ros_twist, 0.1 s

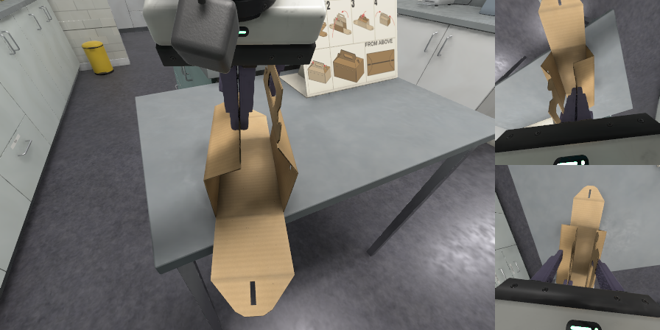R 510 -40 179, 1 11 -99, -5 -99 -11, 73. L 420 -20 169, 42 -2 -91, 6 100 0, 1. Base. Head -5 44. Camera 152 -7 336, 72 -6 -69, -9 -100 0

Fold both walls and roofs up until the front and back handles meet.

right_twist: {linear: {x: 0.000, y: 0.006, z: -0.033}, angular: {x: -0.42, y: 0.07, z: 0.00}}
right_gripper: {position: 0.054}
left_twist: {linear: {x: 0.001, y: 0.022, z: 0.033}, angular: {x: 0.04, y: 0.01, z: 0.04}}
left_gripper: {position: 0.024}
cmd_vel: {linear: {x: 0.000, y: 0.000}, angular: {z: 0.00}}
head: {pan: 0.00, tilt: 0.00}
